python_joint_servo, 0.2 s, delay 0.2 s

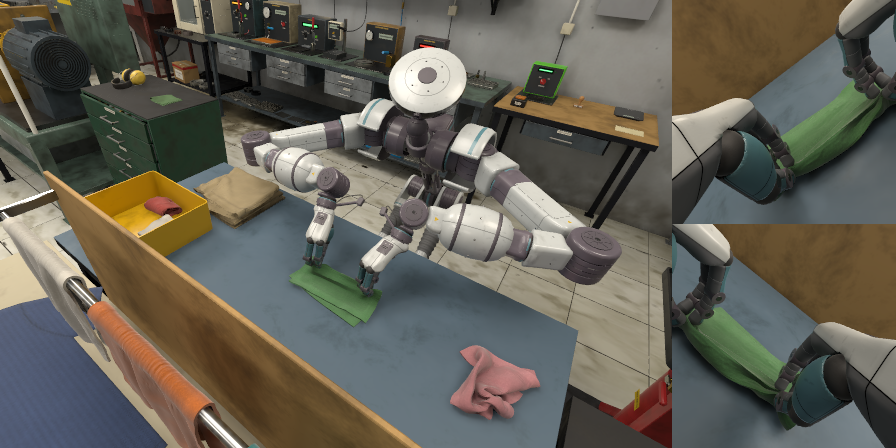R joints 115 45 -79 131 43 -82 72, 670 -40 50, 13 3 -99, 96 23 13, 0, tips 22 52 151, 30 73 154, 5 70 153. L joints 122 59 -87 135 44 -77 75, 659 145 49, 13 -1 -99, -99 11 -13, 0, tips 23 -50 151, 31 -72 154, 6 -70 153. Torso joints 266. Base. Camera 1312 462 825, -65 -45 -61, -60 80 5
right.servo_j([2.001, 0.794, -1.383, 2.286, 0.745, -1.429, 1.249])
right.gripper.move(0.000)
right.move_thumb(0.022, 0.052, 0.151)
right.move_index(0.030, 0.073, 0.154)
right.move_middle(0.005, 0.070, 0.153)
left.servo_j([2.121, 1.025, -1.518, 2.360, 0.775, -1.345, 1.308])
left.gripper.move(0.000)
left.move_thumb(0.023, -0.050, 0.151)
left.move_index(0.031, -0.072, 0.154)
left.move_middle(0.006, -0.070, 0.153)
torso.move(0.266)
base.move(0.000, 0.000, 0.000)

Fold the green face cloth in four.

right.servo_j([2.081, 0.769, -1.339, 2.232, 0.910, -1.472, 1.200])
right.move_thumb(0.025, 0.073, 0.142)
right.move_index(0.029, 0.055, 0.147)
right.move_middle(0.006, 0.063, 0.150)
left.servo_j([2.206, 1.003, -1.478, 2.306, 0.954, -1.385, 1.238])
left.move_thumb(0.025, -0.072, 0.142)
left.move_index(0.030, -0.054, 0.147)
left.move_middle(0.006, -0.063, 0.150)
